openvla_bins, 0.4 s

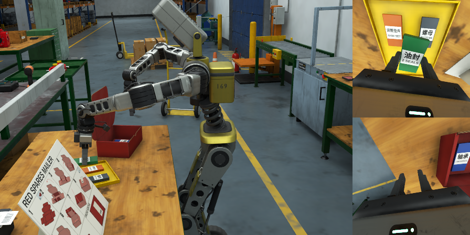R -241 -27 2046, 4 95 31, -6 31 -95, 34. L -378 171 1535, -11 96 27, 24 29 -93, 53. Base. Camera 1514, -3 -95 -31

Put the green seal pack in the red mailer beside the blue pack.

128 128 128 128 128 128 79 173 90 199 129 160 139 101 128 128 128
